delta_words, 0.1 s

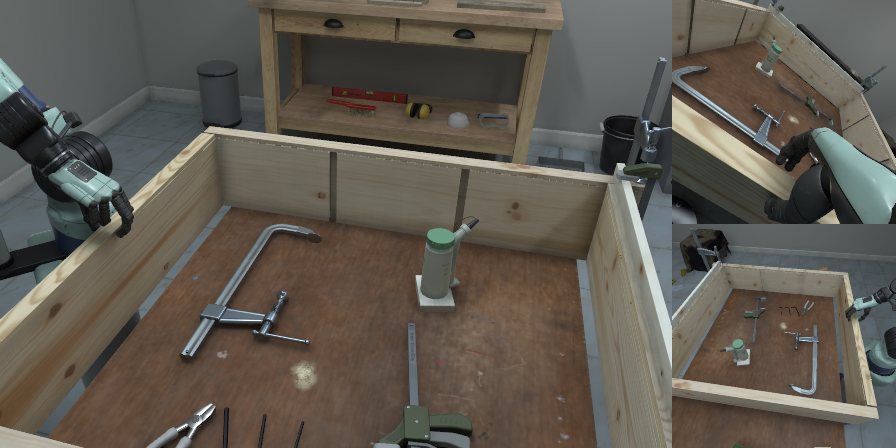R -412 614 931, 4 100 1, 97 -4 -26, 42, tips 15 15 125, 24 72 126, 6 72 125, -10 42 56, -22 41 51. Camera 820, 0 55 84, 100 -1 0

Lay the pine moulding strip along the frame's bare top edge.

R right 0 open 24t500491500i500515500m500515500r500498507l501498506
